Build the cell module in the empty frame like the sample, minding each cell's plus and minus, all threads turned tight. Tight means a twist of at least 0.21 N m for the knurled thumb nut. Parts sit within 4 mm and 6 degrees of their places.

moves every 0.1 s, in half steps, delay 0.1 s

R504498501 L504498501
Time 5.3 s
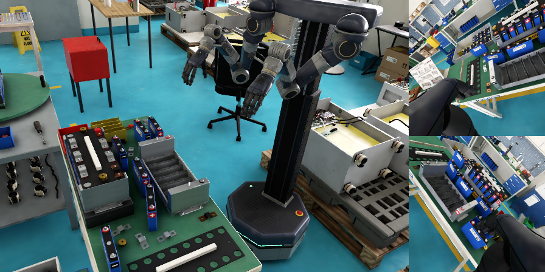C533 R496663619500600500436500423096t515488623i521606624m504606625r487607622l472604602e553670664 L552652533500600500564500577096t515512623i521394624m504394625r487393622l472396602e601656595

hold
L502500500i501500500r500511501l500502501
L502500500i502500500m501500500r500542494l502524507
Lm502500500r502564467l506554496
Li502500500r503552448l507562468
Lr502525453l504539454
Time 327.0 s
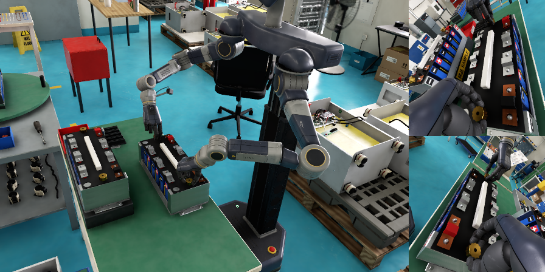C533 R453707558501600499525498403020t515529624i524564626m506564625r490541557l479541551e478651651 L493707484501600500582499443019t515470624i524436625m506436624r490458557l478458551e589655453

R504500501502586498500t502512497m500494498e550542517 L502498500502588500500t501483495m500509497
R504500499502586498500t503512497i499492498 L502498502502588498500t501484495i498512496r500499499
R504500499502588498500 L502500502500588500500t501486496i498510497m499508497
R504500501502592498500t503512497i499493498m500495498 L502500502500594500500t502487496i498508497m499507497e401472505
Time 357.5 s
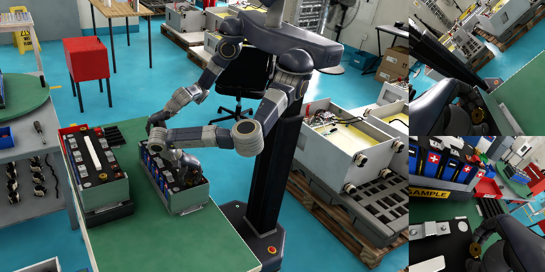C533 R453708557501600498401501515031t515523624i524570625m506569625r490542556l478542551e500683628 L493708484500600500415500448031t515477624i524432625m506432625r490457556l478458551e541640457

R502498502498402502500m500501500r500498506l501497503e506468595 L502500502500404500500i500498500m501498500r500502506l500501503e571524470
R504498501498400502500l500498505 L502498502500402500500l501502506
R503498504498402502500m500501500 L502498500500400500500r500500503e591528476
R500500502498402500500r500500502l500500503 L502500500500402500500r500500502l500500503
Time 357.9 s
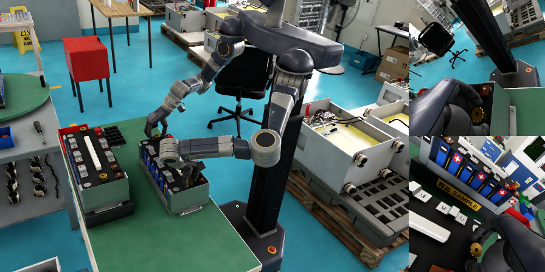C533 R454708558501600498417500444032t515523624i524570625m506570625r490540562l478539555e499673649 L493708484500600500472500404033t515477624i524430625m506429625r490460562l478460556e559646451

R500500502498406500500r500500502 L502500502500408500500r500500502l500500502e592526492
R498498502498412502500r500500502l501500502 L502498502500412500500r500500502
R498496502498414502500r500500502 L502498502500414500500r500500502e582518502
R498496500498414500500r500500502l500500502e450460483 L502500502500414500500r500500502l501500501
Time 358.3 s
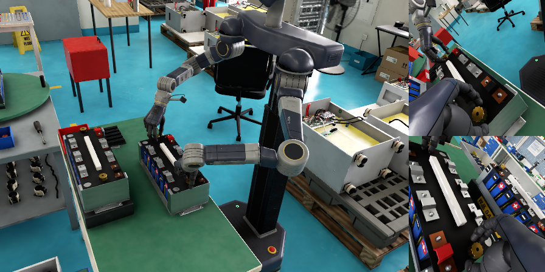C533 R454708558501600499465499406033t515523624i524570625m506571625r490540564l479539557e489658656 L493708484500600500534500406033t515477624i524430625m506429625r490460564l478461559e574650450

R498496498498414502500 L502498502500414500500r500500502
R502496498498416502500 L502498500500416500500
R502498500498416500500 L502500502500418500500
R502498500498414500500e447482439 L503500504500416500500
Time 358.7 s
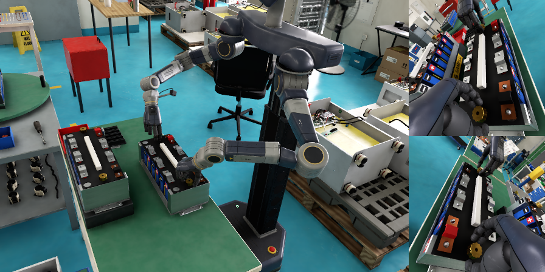C533 R453708558501600499529499404033t515523624i524570625m506571625r490540566l478539559e478652650 L493708484501600500584499446033t515477624i524430625m506429625r490460566l479461560e589653452

R502498500498414502500 L500500502500414500500
R502498500498410502500 L500498500500410500500e502582563
R502500500498406502500 L502498498498404500500
R500500500499402504500e457466409 L502498498498400500500
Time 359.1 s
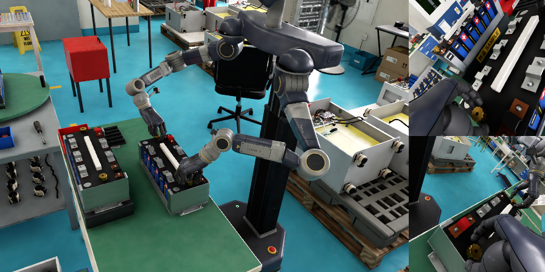C533 R453707558501600498587498451033t515523624i524570625m506571625r490540566l478539559e465646631 L493708484500600501598499517033t515477624i524430625m506429625r490460566l479461560e592670465

R500500502501400504500 L502500498500400498500
R502498502500402502500 L502502500500400498500e419552563
R502500500500402502500 L504504499499400496500
R502500502500416502500e490474439 L504502501499414496500
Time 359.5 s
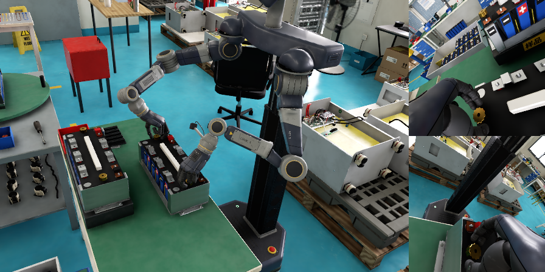C533 R453708558501600498597500524033t515523624i524570625m506571625r490540566l478539559e460640612 L493707484499600501559499581033t515477624i524430625m506429625r490460566l479461560e577682480

R502498502500438502500 L505502503498436498500
R502498502498464502500 L505502503498462498500
R502498502500486500500
R502498502500498500500
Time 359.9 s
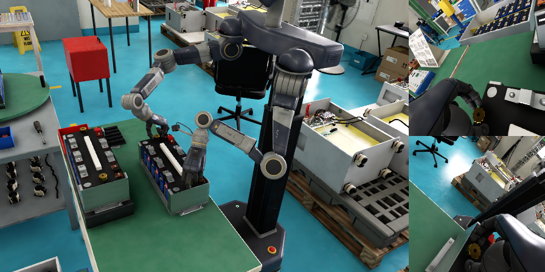C533 R453708558500600498579501561033t515523624i524570625m506571625r490540566l478539559e459637607 L493708484500600500522500598033t515477624i524430625m506429625r490460566l479461560e568683483

hold
Rt500501500i500499500m500499500 Lt500498500m500501500
R502500500t500504500i500495500m500496500 Lt500495500i500503500m500505500
R502500500500502500500
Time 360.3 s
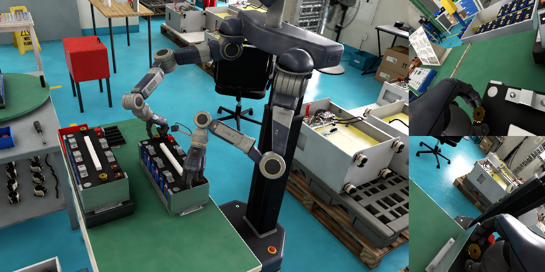C533 R453708558500600498579501561030t515524624i524569625m506570625r490540566l478539559e459637607 L493708484500600500522500598031t516476624i524430625m506431625r490460566l479461560e568683483

R502500500t500504500i500495500m500496500 Lt499495500i500503500m500505500
R502500500500502500500t500504500i499497500m500496500 L502498500500502500500t499499500i500503500m500504500
Rt500501500i499499500m500499500 Lt500501500i500503500
R502498502500502500500t501512497i499494498m500495498r500500498l501500499 L502498500500502500500t500498499i500499500m500501499
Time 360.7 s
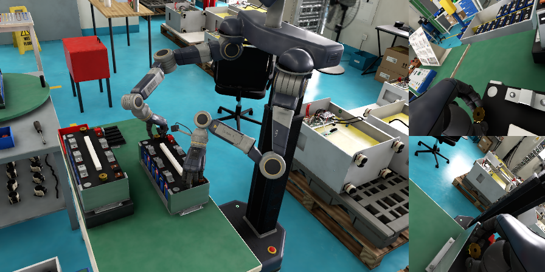C533 R453708558500600498580501560023t515527624i524565625m506565625r490540566l478539559e459637607 L493708484500600500523500597024t515474625i524434625m506436625r490460566l479461560e568683483

R502498502500514500500t502521493i499490496m499492496r500500497l501500497 L502500502500512500500t501485496i499503499m500505498r500500498l500500499
R502500502500532500500t502524492i498488496m499490496 L502500502500526500500t501478494i499507498m499508497r500500497l500500497e522498489
R504498501500558500500t503525491i498487496m499490496r500500497e505514534 L502498500500544500500t501482495i499506498m499507497
R504498501500582498500t503526490i498486496m500489496r500500497l501501498 L502498500500562500500t501482495i499506499m500508497r500500497
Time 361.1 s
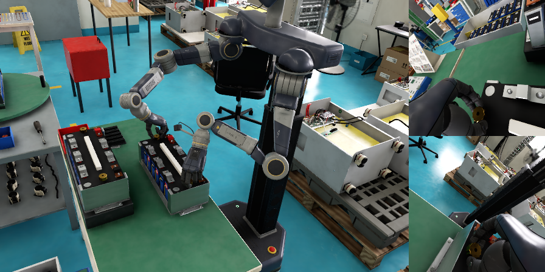C533 R453708558500600498593501538019t515529624i524564625m506563624r490540563l479539556e460639612 L493708484501600501542499591021t516471624i524435625m506436625r490460563l479461557e574683481

R504498501500594498500t504527490l501501498e514524569 L502498500500574502500t501479493i499508498m500509496r500500497l501499498e567484468
R504498501500598498500r500500497l500501498 L502498500500576502500t501476492i499509498m500511496l501499498
R504500501500600498500t504525491i497488496m500490496l500500498e529528584 L502498500500576500500t501474490i499510497m500512495r500500497l501499498
R504500501500598498500t504522493i498490497m500492497r500501497l500500498 L502498500500576500500l500500498
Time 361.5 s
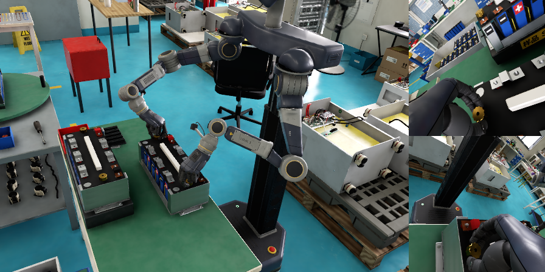C533 R453708558500600498594500466019t514529624i524563625m506563624r491540559l479540554e464645629 L493708484501600500584499554020t516471624i524436625m506436625r490460561l479460555e587677473

R504500501500598498500t503519494i498491497m500493497l500501498e545530585 L502498500500576502500t501476491m500511495r500499497l500500498e541440437
R504500501500598498500t503517495i499492498m500494498 L502498500500576502500t501478492i498509497m499510496l500500498
R504500501500598498500t503516495r499501498l500501499e556524575 L502500502500576500500t501480493i498508497r500499498l500500498
R504500501500598498500t504515496i498493498m500494498l500501499 L502500502502576500500l500499498
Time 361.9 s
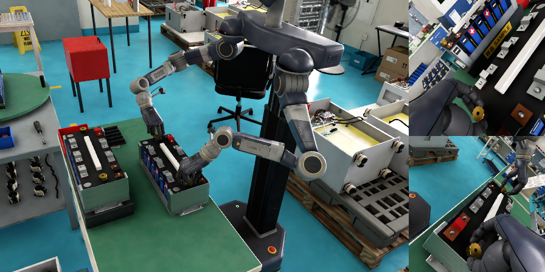C533 R453708558500600499546499411020t514529624i524564625m506564625r490541557l479541552e475651647 L493708484501600499600499499020t516470624i523435625m506436625r490459558l479460552e594663459

R504500501500594498500r499501499 L502500500502572500500m500510496r499499498
R504500501500588498500r500501499 L502498502500566502500t500479493i499510497m500511496
R504500501500584498500t504516495i499491497m499493497 L502498502500564502500t500478492i499511497m500511495r499499499
R506500501500580500500t504517495 L502498502500564500500t499479492i499510497r500499499
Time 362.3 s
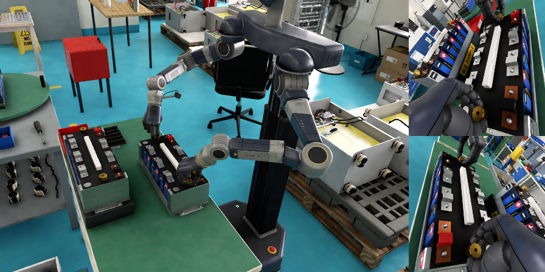C533 R453708558501600499487499401020t514529624i523564625m507564625r490542556l478542551e483654655 L493708484500600499589500454020t517470624i523434625m506436625r490458556l478459551e591652452

R506500499500582500500t504518495i499490497m499492497 L502498502500564500500t498485495i499507498m500508497
R504500499500588498500t505521493i498489496m500491496 L502498502500568500500
R504498499500592498500t506522493i498488496m500490496 L503498504500572500500t498483495i499508498m500509497r500499500
R504498499502580500500 L503498504500562500500t498480493i499510497m500510496
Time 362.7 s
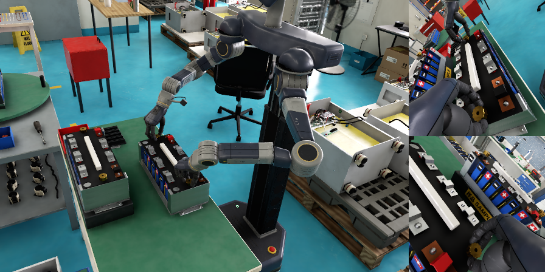C533 R453708558501600498430500428019t513529624i524563625m506564624r490543556l478542551e493665654 L493708483500600499556499417020t517470624i523434625m505436625r490457556l478459551e583650450

R502498500502560502500 L503498504500546500500t498478492i499511497m501511495
R504498501500534502500 L505498503500526500500t497476491
R504498501t510520494i497491497m500492497 L505498503500510500500i499512497
Rt511518494i497492497 Lt497477492m500510496
